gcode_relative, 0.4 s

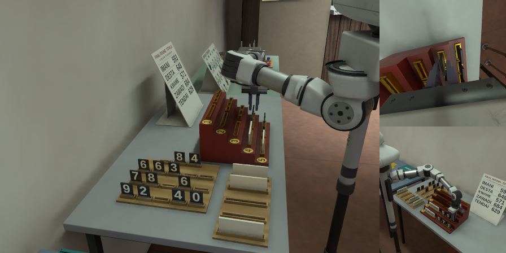R 373 -584 107, 0 1 -100, -98 22 0, 17. Base. Camera 627 780 664, 3 -90 -43, -100 -1 -4

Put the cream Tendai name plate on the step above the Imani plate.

G91 G1 X10.3 Y46.4 Z53.1 A1.7 B-0.5 C8.3 S26.0
